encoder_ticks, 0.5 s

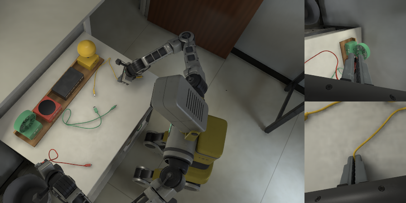R joints 50 72 -69 121 -128 63 -132, 433 -293 22, 44 4 -90, 10 -100 0, 3. L joints 66 57 -30 96 72 -82 82, 566 328 312, 70 -25 -67, 52 -45 72, 7. Torso joints 331. Base. Camera 214 473 1516, 0 -42 -91, -96 -27 12
2615,2867,1266,3423,588,2765,551,3,2800,2697,1705,3141,2868,1115,2980,7,331,0,0,2048

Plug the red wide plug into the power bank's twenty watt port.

2616,2782,1265,3438,513,2871,705,30,2800,2697,1705,3141,2868,1115,2980,0,331,0,0,2048
